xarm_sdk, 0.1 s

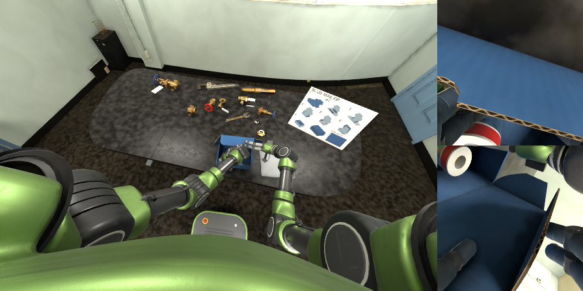R 573 -118 936, 33 91 -26, -55 41 73, 66, tips 0 -42 146, 12 40 146, -12 42 147. L 520 -2 771, 27 -1 -96, -21 97 -7, 32, tips 0 25 144, 12 -26 146, -12 -23 146. Base. Camera 95 8 1696, 50 6 -86, 13 -99 0
right.set_servo_cartesian([573.0, -118.1, 936.0, 109.7, 39.6, 172.9])
right.set_gripper_position(448)
right.move_thumb(0.0, -42.5, 145.9)
right.move_index(11.5, 40.2, 146.4)
right.move_middle(-11.5, 42.0, 146.6)
left.set_servo_cartesian([520.3, -2.1, 770.8, -175.8, 14.8, -166.6])
left.set_gripper_position(219)
left.move_thumb(0.0, 25.2, 143.9)
left.move_index(11.5, -25.8, 146.0)
left.move_middle(-11.5, -22.9, 145.7)
base.move(0.0, 0.0, 0.0)

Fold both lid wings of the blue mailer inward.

right.set_servo_cartesian([574.4, -118.3, 934.1, 109.9, 40.1, 173.1])
right.set_gripper_position(462)
right.move_thumb(0.0, -47.6, 145.7)
right.move_index(11.5, 34.9, 146.1)
right.move_middle(-11.5, 42.3, 146.6)
left.set_servo_cartesian([517.9, -1.5, 760.4, -175.4, 14.4, -166.6])
left.set_gripper_position(202)
left.move_thumb(0.0, 23.2, 144.6)
left.move_index(11.5, -22.9, 146.1)
left.move_middle(-11.5, -23.1, 145.6)
base.move(0.0, -0.1, 0.0)
